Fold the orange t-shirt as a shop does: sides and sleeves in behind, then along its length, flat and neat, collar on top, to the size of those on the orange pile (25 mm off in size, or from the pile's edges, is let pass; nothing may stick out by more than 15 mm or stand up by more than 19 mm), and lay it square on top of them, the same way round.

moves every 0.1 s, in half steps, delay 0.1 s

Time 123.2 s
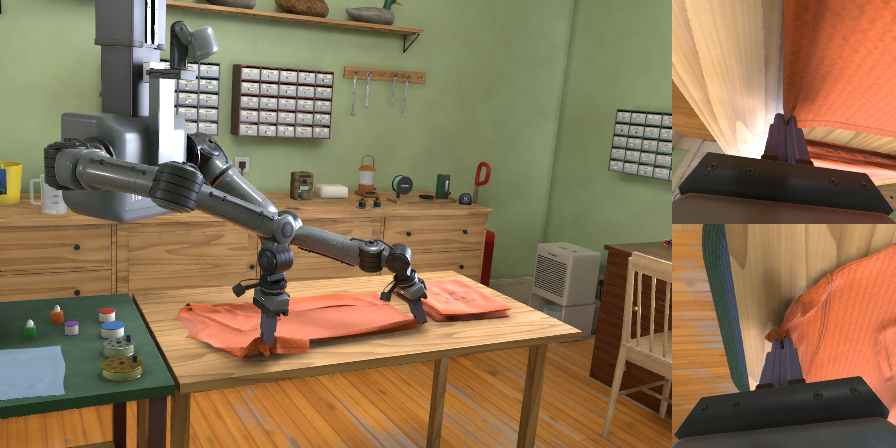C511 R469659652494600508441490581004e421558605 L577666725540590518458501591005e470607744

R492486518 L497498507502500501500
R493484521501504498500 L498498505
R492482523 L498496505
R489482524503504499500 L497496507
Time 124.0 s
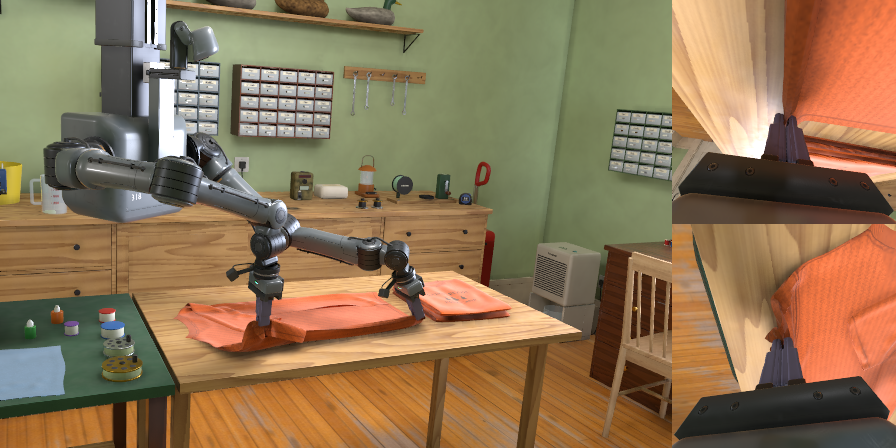C511 R464652662497599510446490584004e421555605 L576665729540590519458500591005e469610746

R486488536503504499500 L495498511
R484490535501504498500 L495496511
R484490537502504496500 L497496512
R483494538502506496500 L497498512
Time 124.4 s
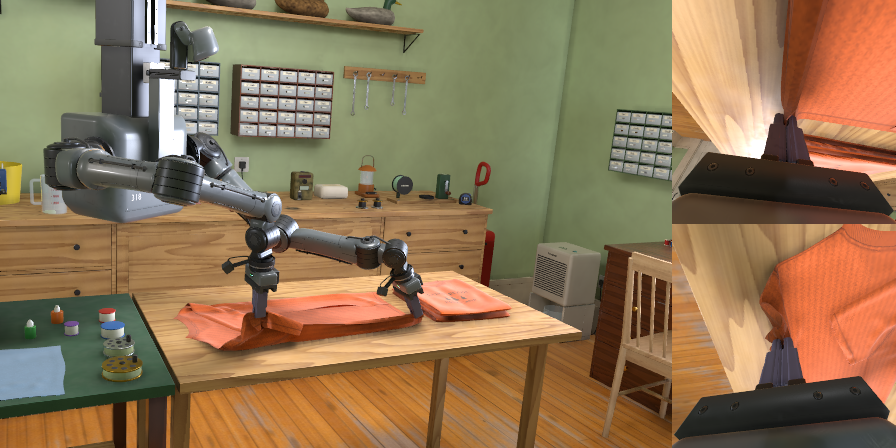C511 R461650670499599511449490585004e421555606 L575664731540590519458500591005e467612749

R482498540503506499500 L495500511
R482498540503504499500 L494500513
R482500540502504496500 L496500514
R482502540502506496500 L496502514
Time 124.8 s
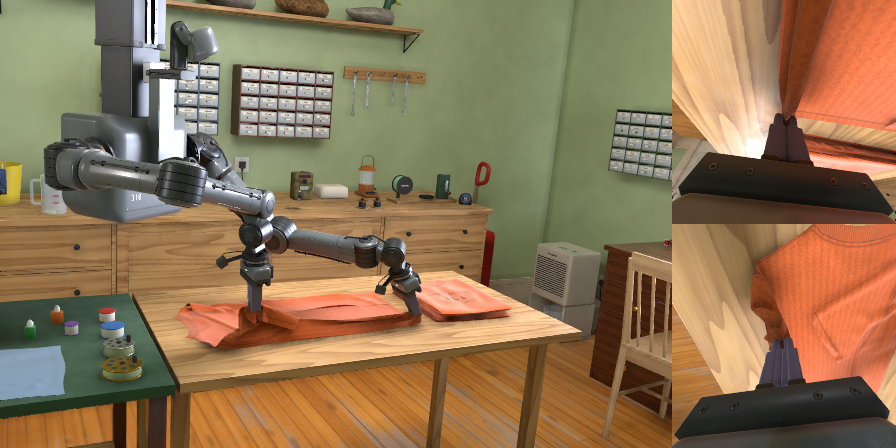C511 R457649679502599513452490587004e423556608 L574664734540590519458500591005e466614751

R482506540501506498500 L494502513
R482508540501504498500e511506525 L495500511
R482508540503504497500e508506521 L497502512e490506507
R482510540503506497500 L497504512
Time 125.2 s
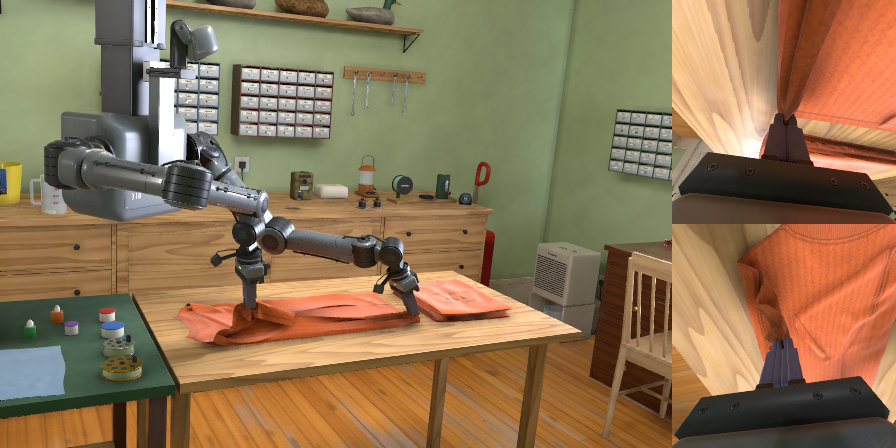C511 R453650688504599514455490589004e425558613 L573664736540590519458500591005e465614753

R481514538501506498500 L492506512
R483512538502504496500 L495502511
R484516537502506496500 L495506511
R483516534501506498500 L496504509
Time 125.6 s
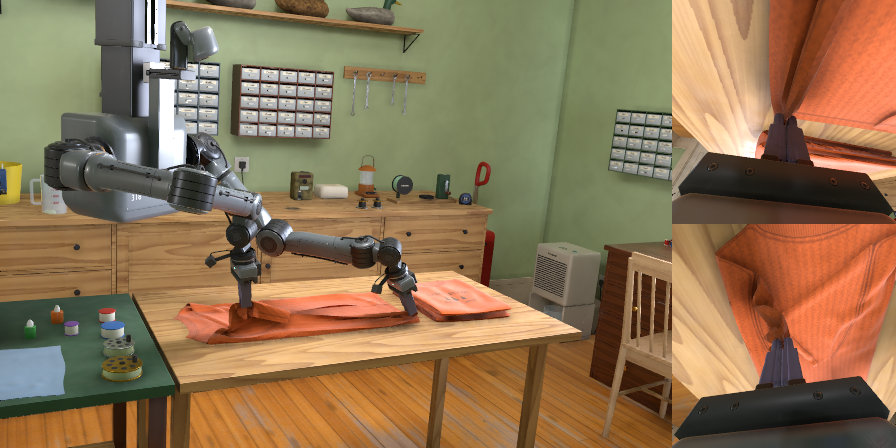C511 R449653696507599515459489590004e427561618 L572665739540590519458500591005e463617754

R483516534503504499500 L496504509
R484516535503504497500 L496504509
R486518531502506496500 L496506509
R486518531501506498500 L496506509
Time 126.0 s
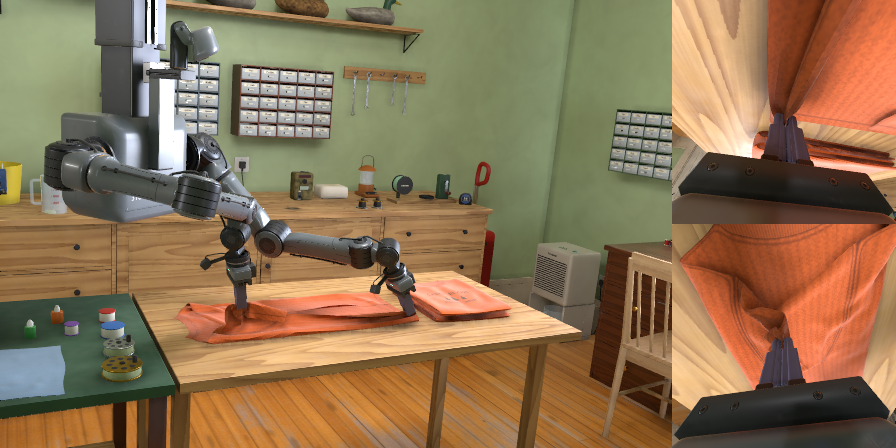C511 R445657704509598516462489592004e428566623 L571666741540590519458500591006e462618756

R487518529501504498500 L496506509
R488518527501504498500 L498504510
R487518525503504499500 L499504508
R489516524502504496500e503510519 L497504507
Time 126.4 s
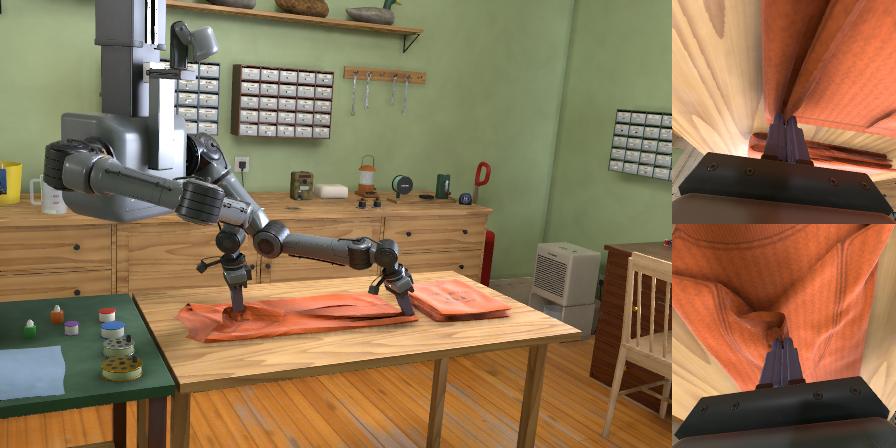C511 R442661710511598516465488593004e429570629 L570667743540590519458500591006e461619757

R490516522501504498500 L497506507
R490516522501504498500 L497506507
R491514520e497526512 L499504508
R493512516503502499500e494530508 L498502505
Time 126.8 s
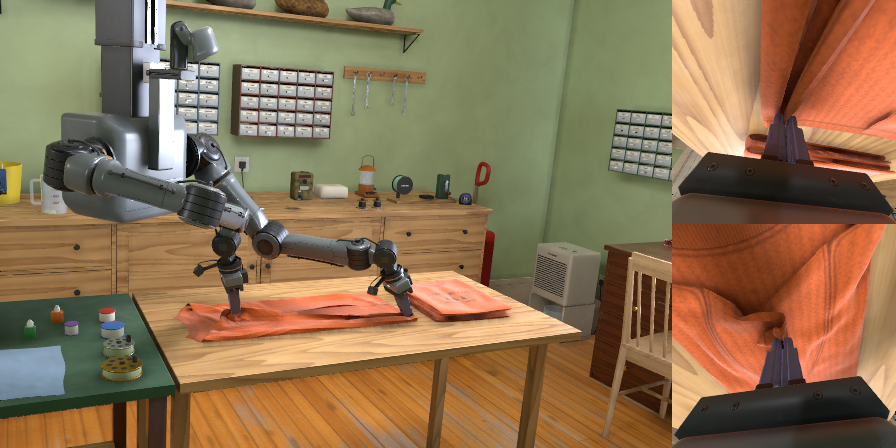C511 R440665715513598517468488594004e429573633 L569668745540590519458500591006e460620758

R492512514503504499500e493530506 L498502504
R494508508 L499502502
hold
hold
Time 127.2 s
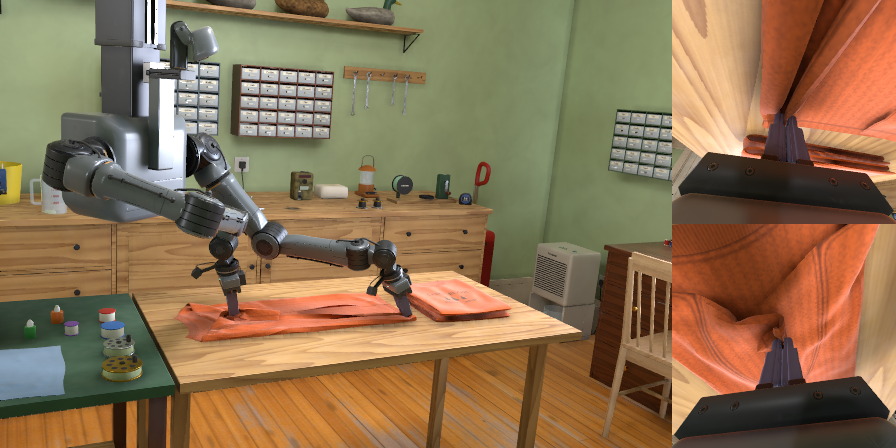C511 R439667717514597518469487594004e428578635 L569669745540590519458500591006e459620758

hold
hold
R500500500500500500510 L498500504500500500503
R499498502 L498500505500500500510
L497502507
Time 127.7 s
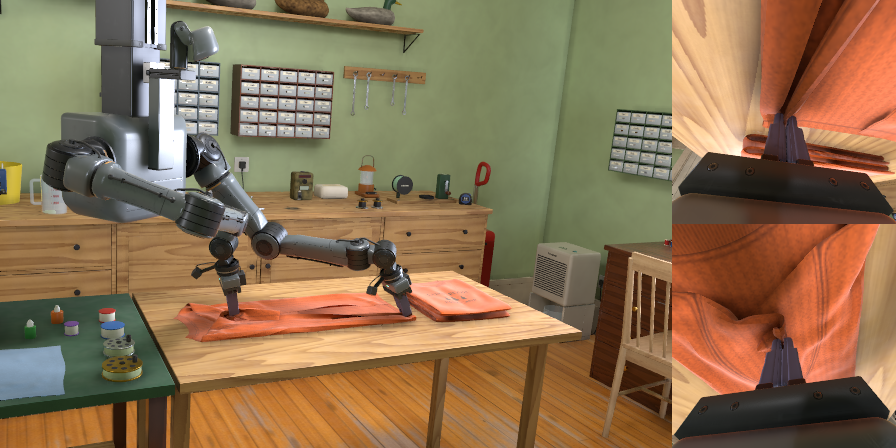C511 R439667717514597518469487594004e428578635 L569669746540590519458500591006e459620758

R498500504500500500518 L497502507500500500517
R499500502 L497500507
R499498502500500500508 L498500505500500500508
L499500506
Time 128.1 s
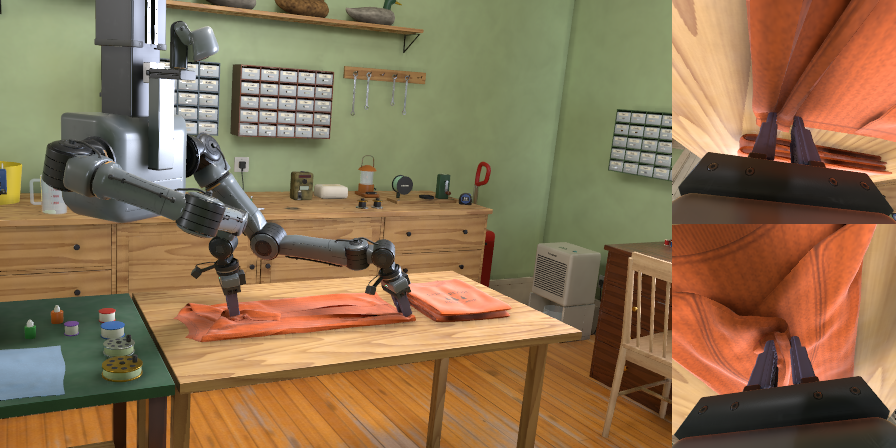C511 R439666718514597518469487594028e428578635 L568669747540590519458500591029e458621759

R499500502500500500507 L497500507
R499500502 L495500511
R499498502 L493500516
R500488500 L491500520
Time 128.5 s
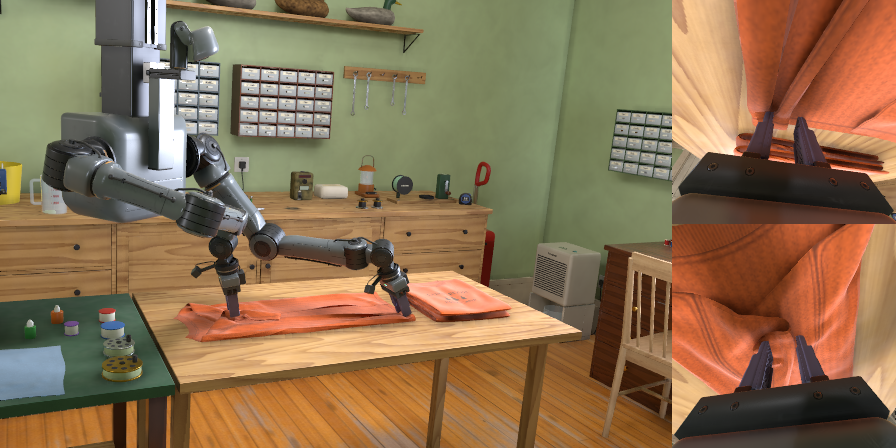C511 R439666718514597518469487594035e428578635 L567669749540590519458500591031e457622760

R500476500500500500503 L491500520
R501472498 L492500518
R502474496 L491502520
R502474496 L490500522
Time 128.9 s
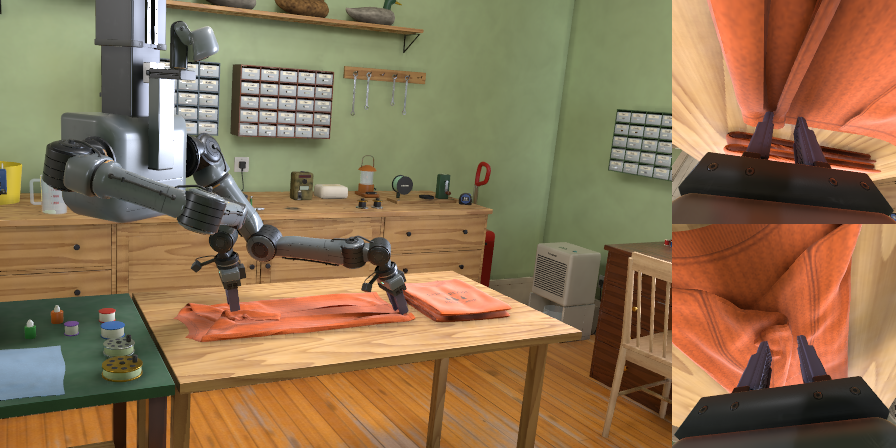C511 R439661718514597518469487594038e429576635 L565669754540590519458500591031e455623762

R502474496 L489500524
R503474499 L489502524
R503474499500500500503 L489502524
R504476491 L489500524
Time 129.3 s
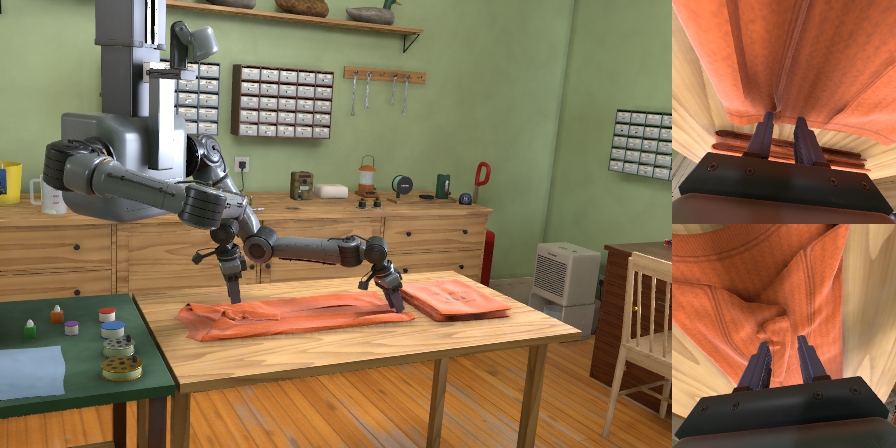C511 R439655718514597518469487594038e429573634 L563669759540590519458500591031e452625765

R507478484 L488498521
R510480478 L488484512
R510482478 L488468503
R509482480e499480482 L489462500
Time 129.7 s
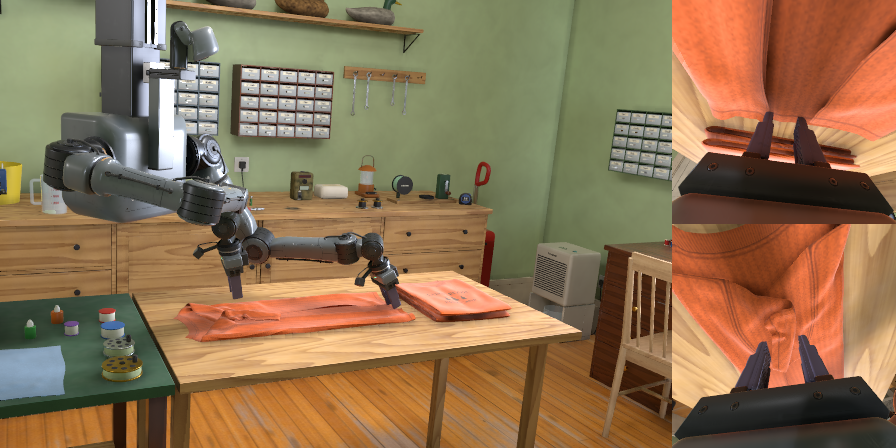C511 R441650714514597518469487594041e429570631 L560667763540590519458500591031e450627767

R509482480e500468485 L488460501
R512480479e501454487 L487460501
R509482480 L487460501
R505488489 L488462501
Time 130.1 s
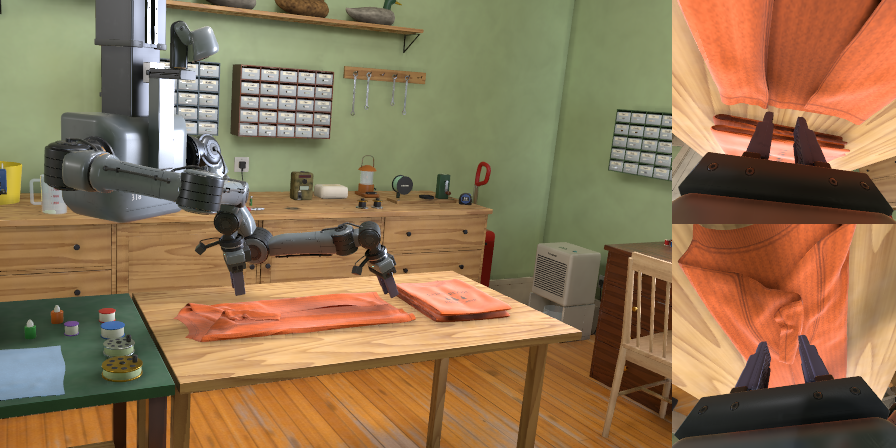C511 R443646709514597518469488594041e429563627 L557658762540590519458500591031e448627768

L488464501
L493478501
hold
hold
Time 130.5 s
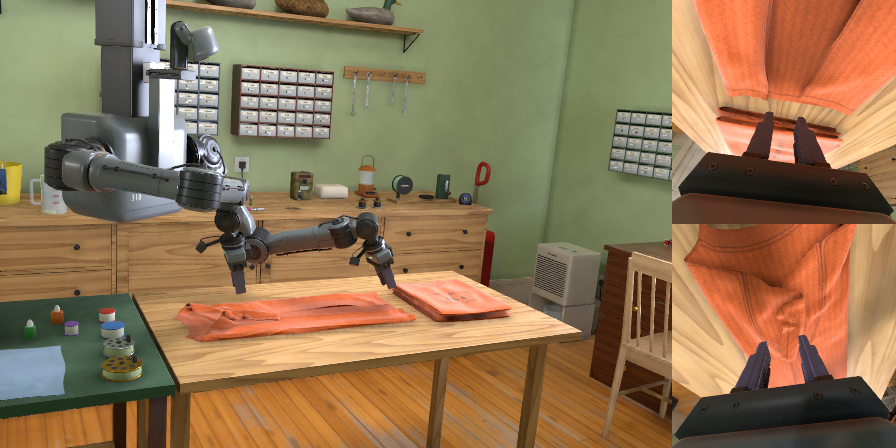C511 R443645709514597518469487594041e429562625 L555652763540590519458500591031e448627769

hold
R503518497496500505491
R507536494493502510483
R509542495495504511500
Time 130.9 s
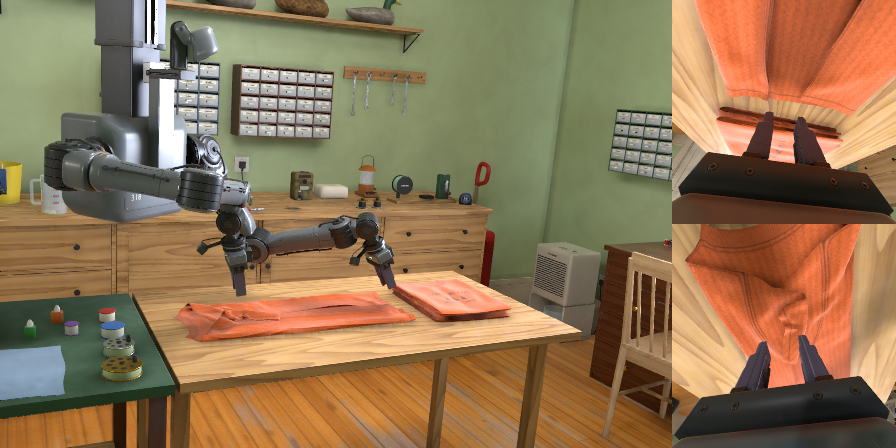C511 R444648708512598516470489595041e429562626 L555652762540590519458500591031e448627769

R510542493495504511481
R508542493493502510500
R507542494493502510493
R509540495493502510500
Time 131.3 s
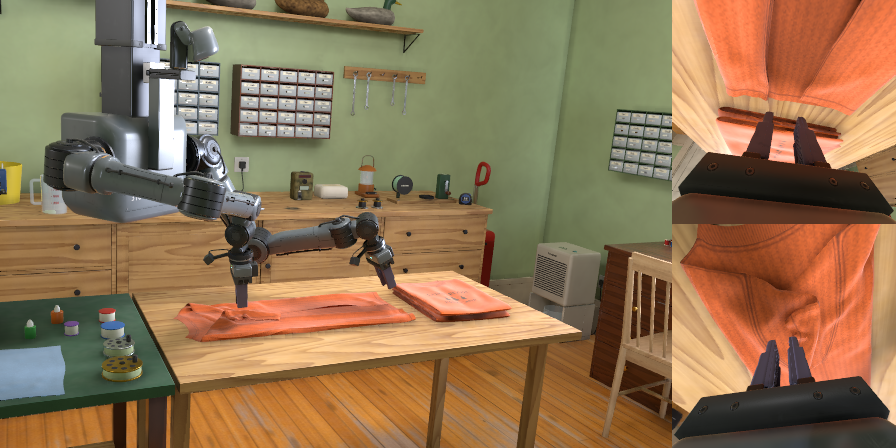C511 R446658707504599511473490596010e429567630 L555652762540590519458500591031e448627769

R509538495493502510500
R506534496
R501530498499502502500
R498526499e499508506
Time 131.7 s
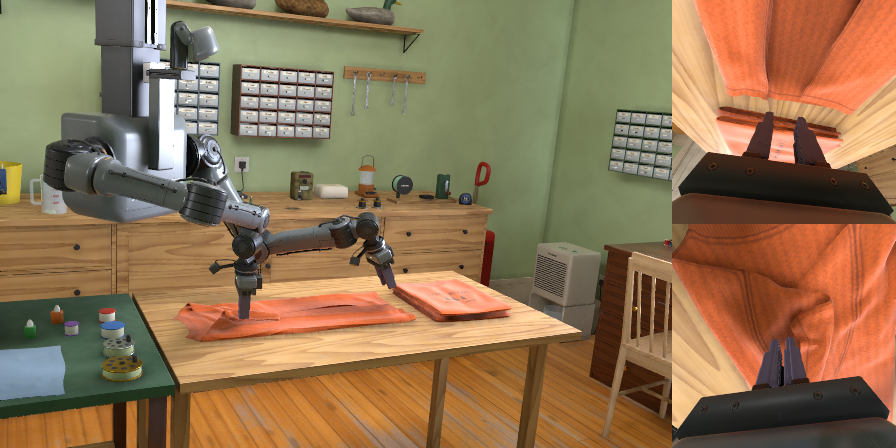C511 R447666706498600507475492596009e430571635 L556651763540590519458500591031e448627769

R500524500500500500500
R502518501
R500510500500500500497
R500506500
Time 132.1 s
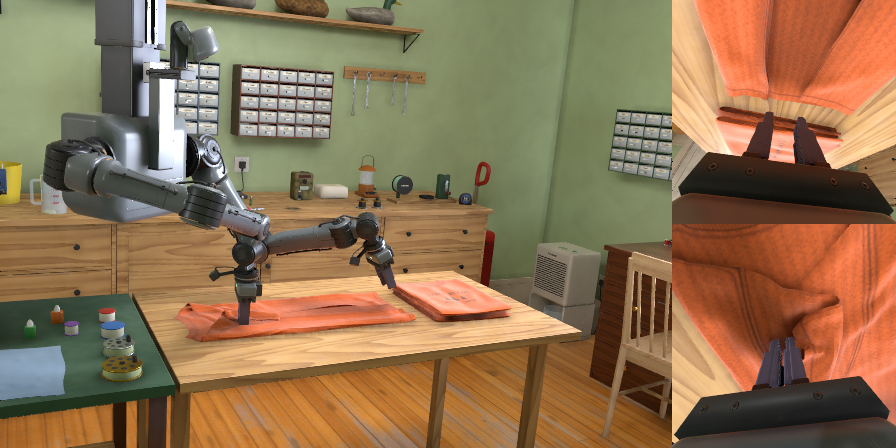C511 R447670706498600507475492597009e429574636 L555652763540590519458500591031e448627769

R499506502500500500510
R498504505
R498502510500500500527
R497500512
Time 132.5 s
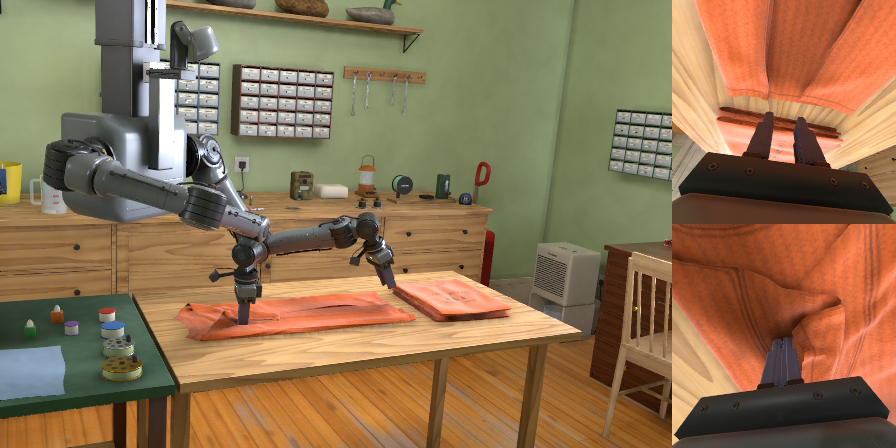C511 R447671706498600507475493597002e429574636 L555652762540590519458500591031e448627769

R497500512500500500537
R497500512
R498500510500500500525
R497500507
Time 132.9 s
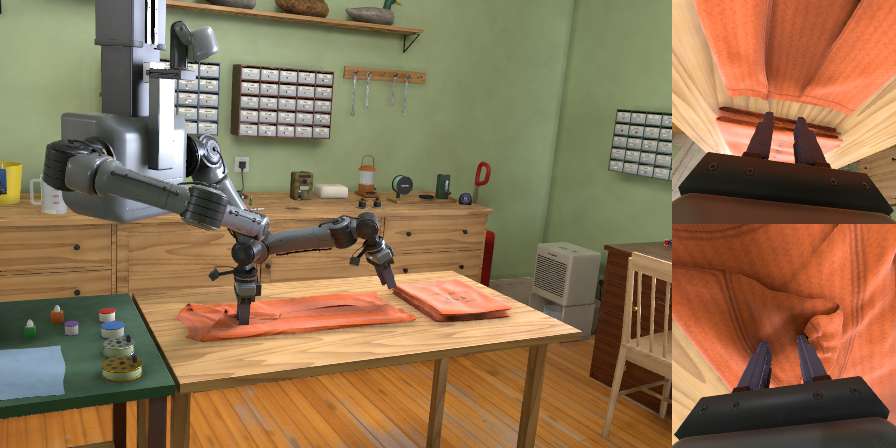C511 R446671710498600507475492597045e430575639 L555652763540590519458500591031e448627769

R497502507500500500511
R497502512
R497500512500500500510
R497500512
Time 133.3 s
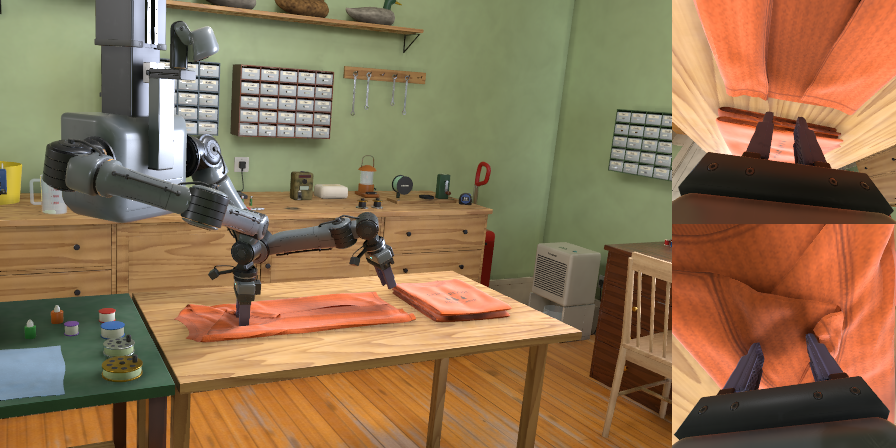C511 R446671712498600507475493596067e430575641 L555652762540590519458500591031e448627769

R496502509500500500510
R495500511
R497500512502500501510
R497500512
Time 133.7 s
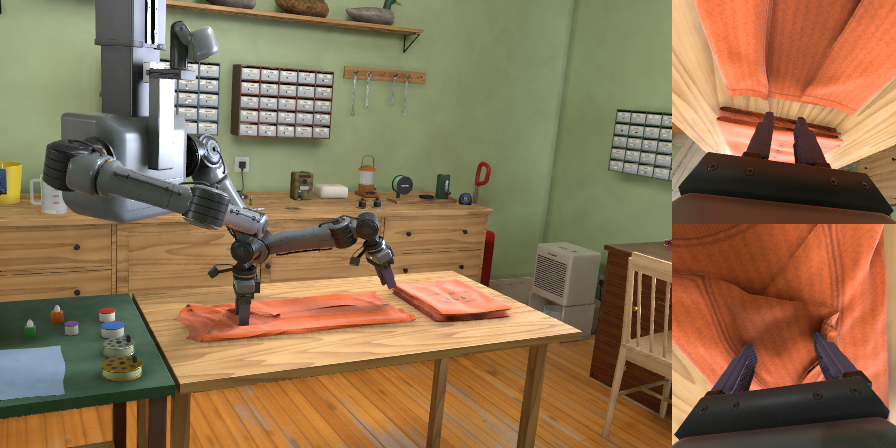C511 R445670714498600507475493596087e430575643 L555652763540590519458500591031e448627769

R498502510500500500500
hold
R498500505
R498496505
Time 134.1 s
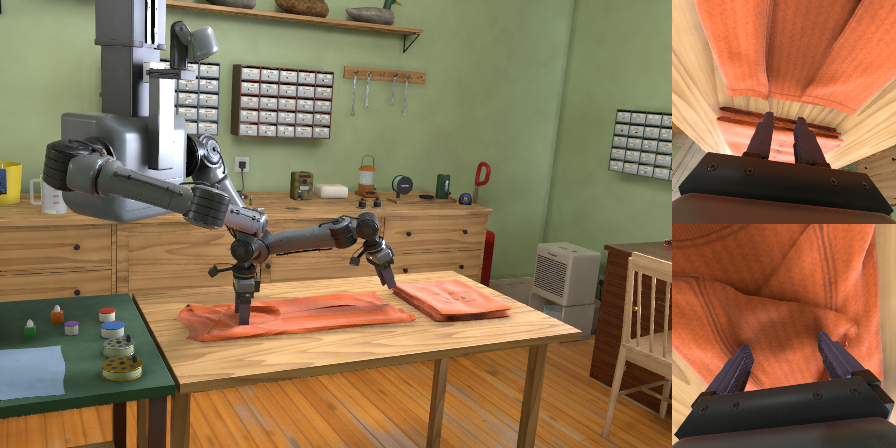C511 R445670716498600507475493596090e430575645 L555652763540590519458500591031e448627769

R498492510
R497494516
R495498520
R495500522
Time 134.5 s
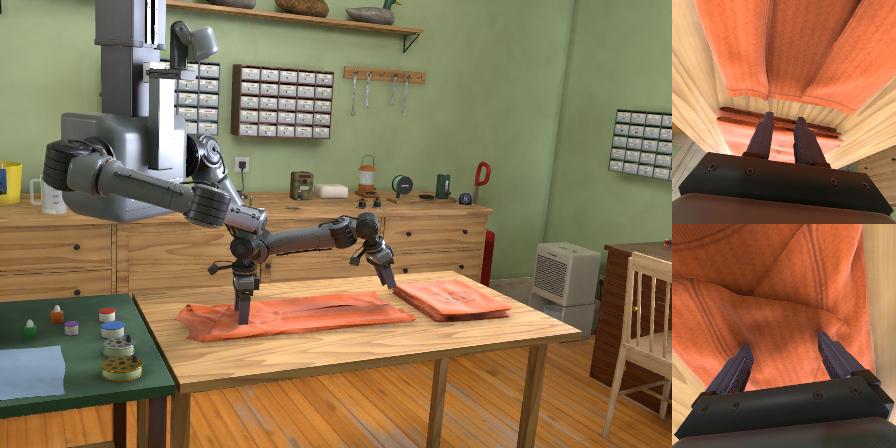C511 R444669718498600507475492596090e430575646 L555652763540590519458500591031e448627769

R494500524
R494500524e493522515
R495498520e489542510
R496486509e493526501
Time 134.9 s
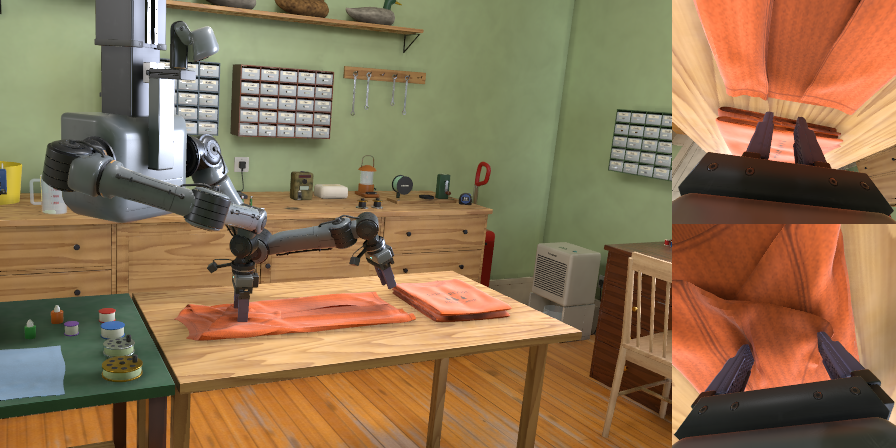C511 R443669723498600507475492596090e429577650 L555652763540590519458500591031e448627769

R499470497
R504464491e508472488
R504464491e510458487
R502464490e509460489
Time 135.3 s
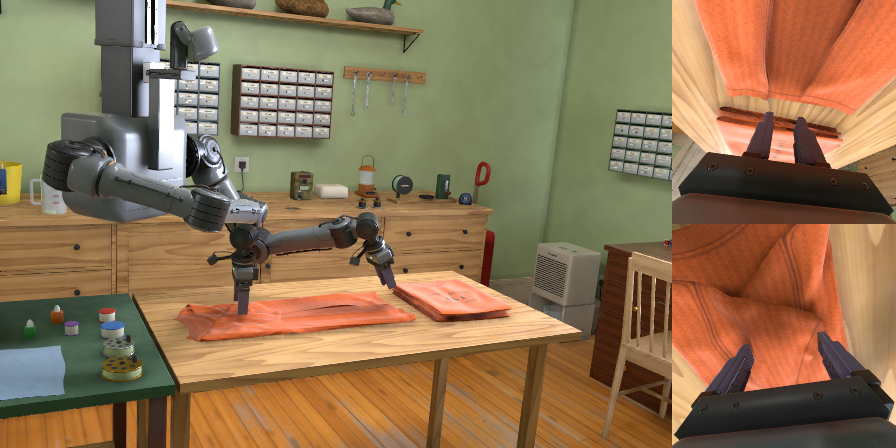C511 R443663723498600507475492596090e429578649 L555651763540590519458500591031e448627769

R501464492e508464493
R501464492e508458493
R503466493e505464489
R502480496
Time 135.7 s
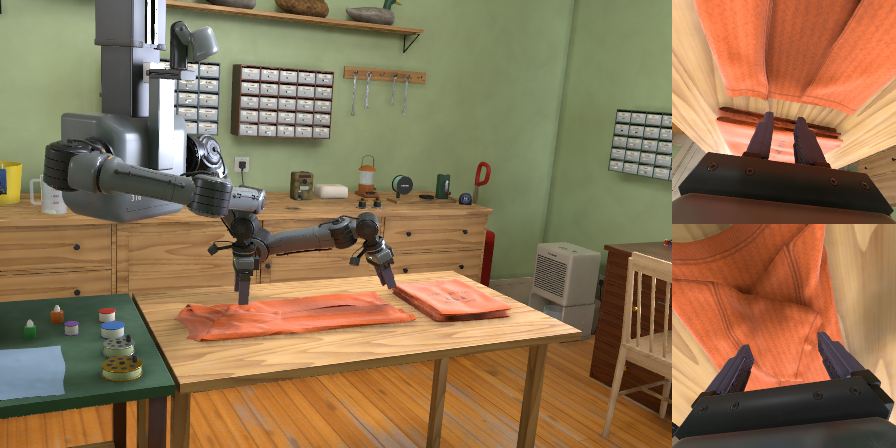C511 R443655721498600507475492596090e431569647 L555652763540590519458500591031e448627769

hold
hold
hold
R497514492498496499500
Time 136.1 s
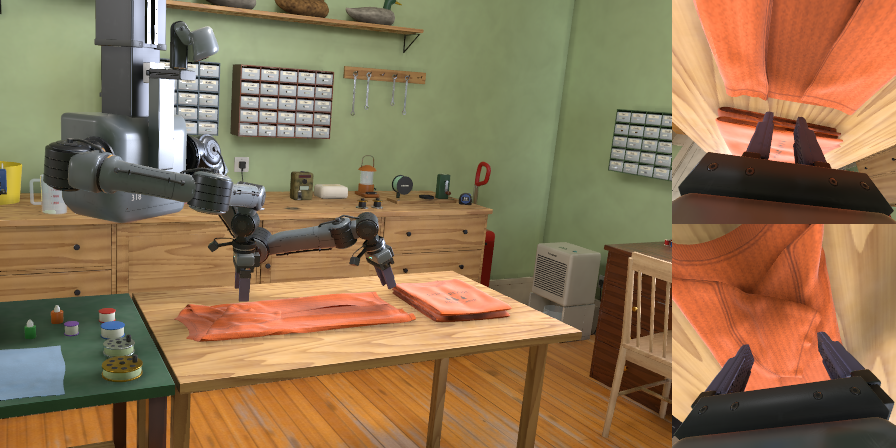C511 R443653721498600507475492596090e431567647 L555652763540590519458500591031e448627769

R493526486496490498500
R492532483496488498500
R494532484495488498500
R494530484495488498500
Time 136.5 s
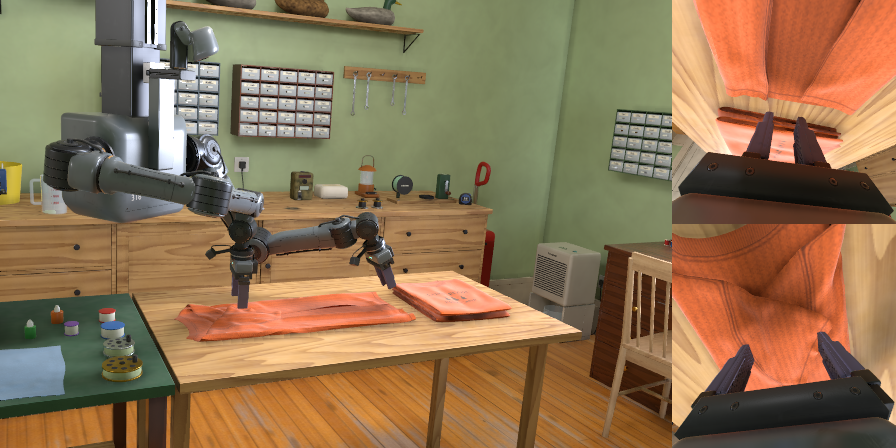C511 R442659718498600505468495595090e431569646 L555652763540590519458500591031e448627769

R494530484496488498500
R492530483496490498500
R493530486496490498500
R497524492496494498500
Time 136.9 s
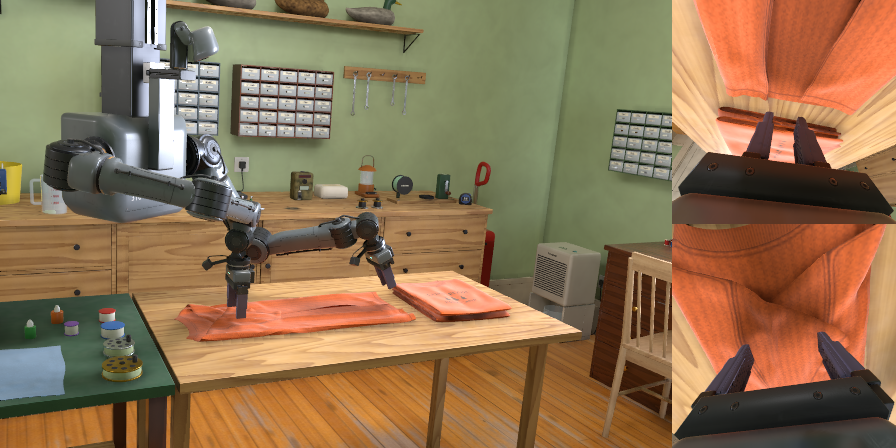C511 R441665714499600501460499592090e431571646 L555652762540590519458500591031e448627769

R499516497498498499500
R500512500
R500512500
R500514500
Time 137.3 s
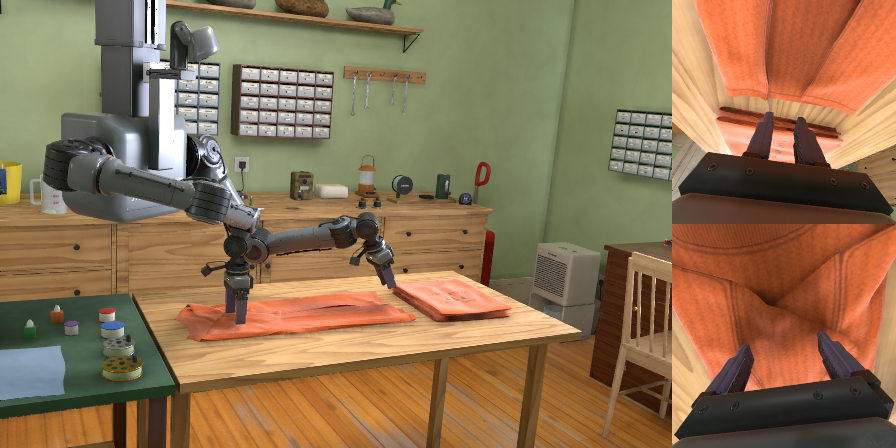C511 R440669714500600500458500591090e430573647 L555652763540590519458500591031e448627769

R498512499
R491508496
R484504493
R478502490e500496489
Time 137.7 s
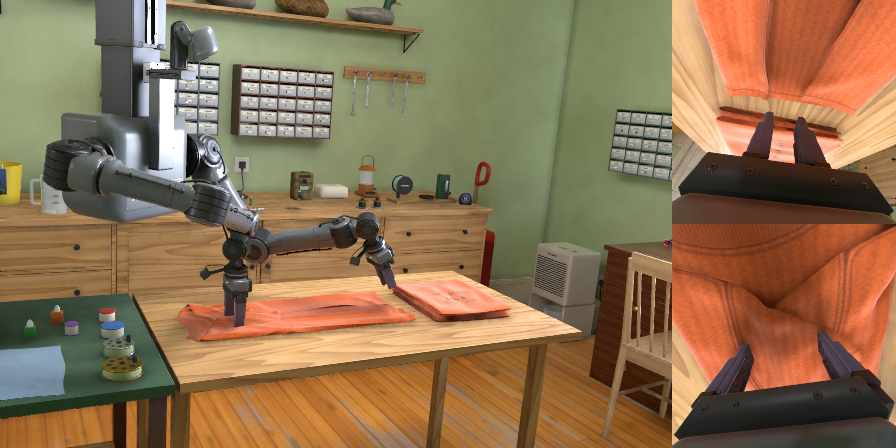C511 R439671713500600500458500591090e430574647 L556651763540590519458500591031e448627769

R476502489
R477502488
R477502488
R479502488
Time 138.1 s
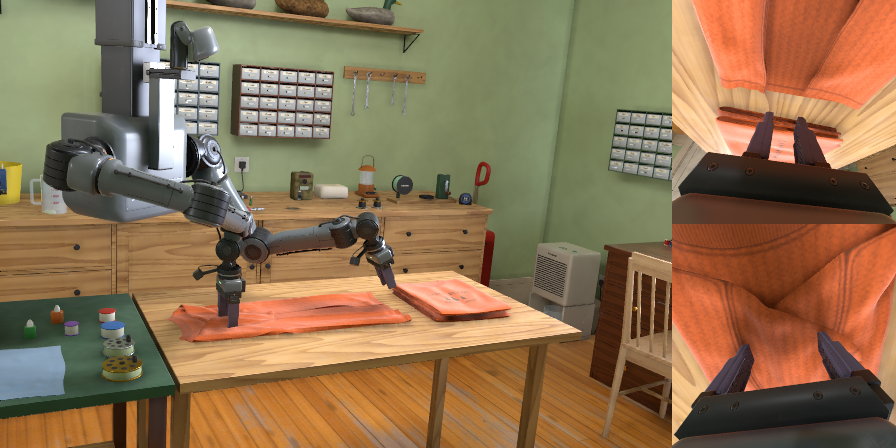C511 R435671711500600500458500591090e430574644 L556652763540590519458500591031e448627769

R478502490
R476502489
R476502489
R479502488
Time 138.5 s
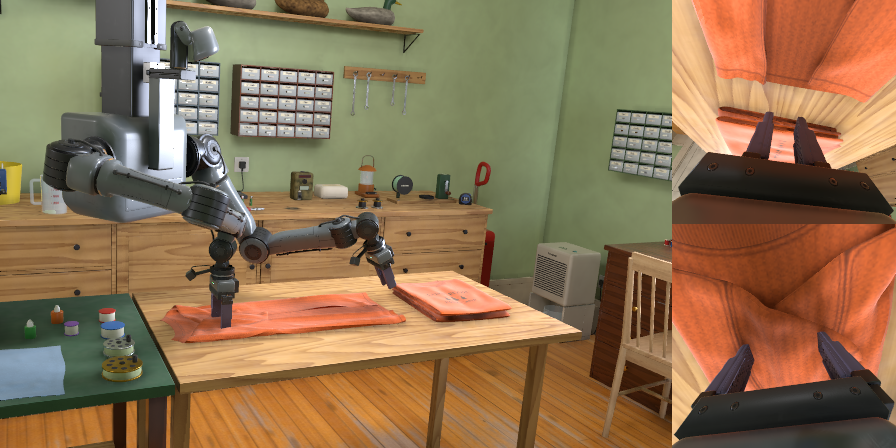C511 R430671709500600500458500591090e430575642 L556652763540590519458500591031e448627769

R479502488
R477502488
R476502489
R476502489
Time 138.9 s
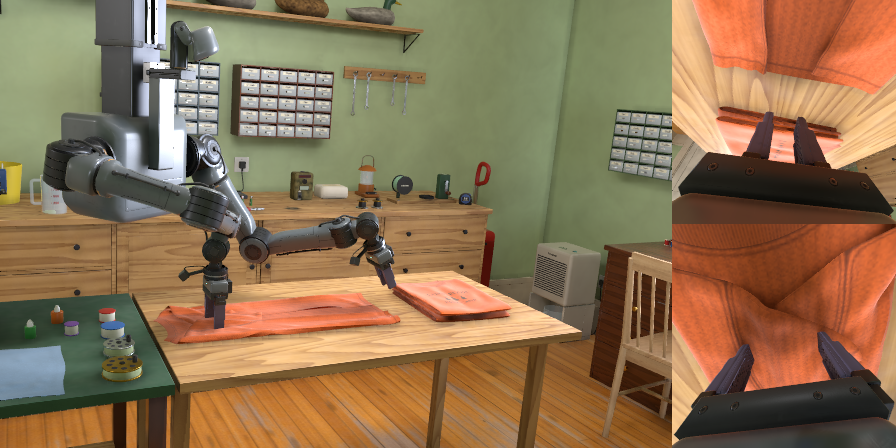C511 R426671707500600500458500591090e429575639 L556651763540590519458500591031e448627769

R478502490
R476502489
R477502488
R477502488
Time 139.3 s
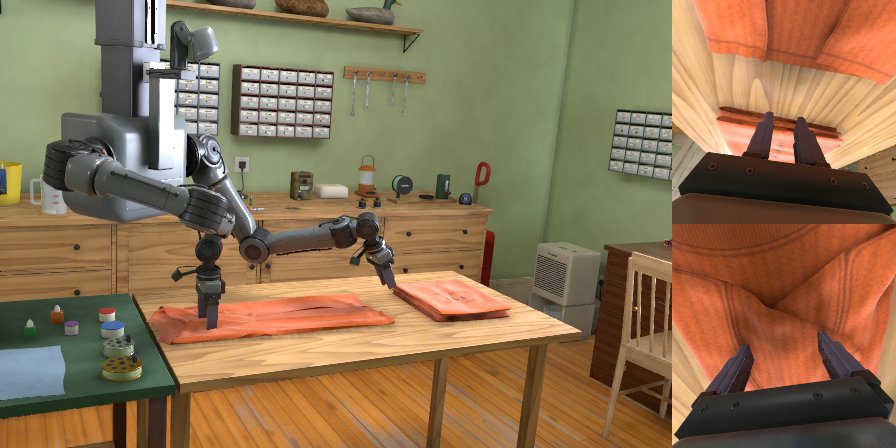C511 R421671705500600500458500591090e429576638 L556651763540590519458500591031e448627769

R479502488
R485502493
R495500498
R498490499
